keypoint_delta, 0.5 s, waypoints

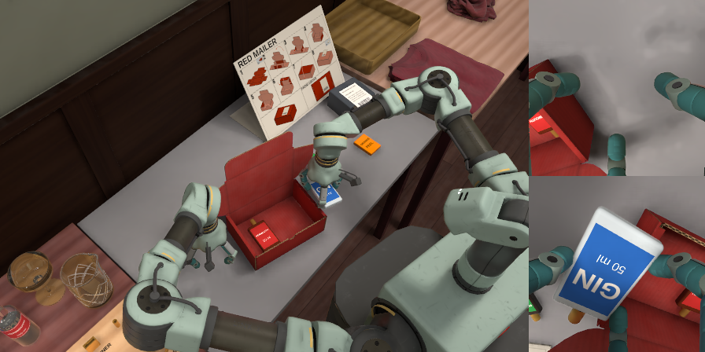R 155 1065 727, 0 100 1, -88 0 -47, 66, tips 0 -48 147, 31 20 146, -31 20 146. L -138 1051 528, 0 100 0, -78 0 -62, 72, tips 0 44 147, 38 -22 147, -38 -22 147. Base. Camera 1185, 0 81 59, 100 0 0

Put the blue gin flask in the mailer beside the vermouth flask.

R414521459483501497516500502t500519497i496486497m502488498 L499500500498501497505500502t500500500i500500500m500500500 B500500500
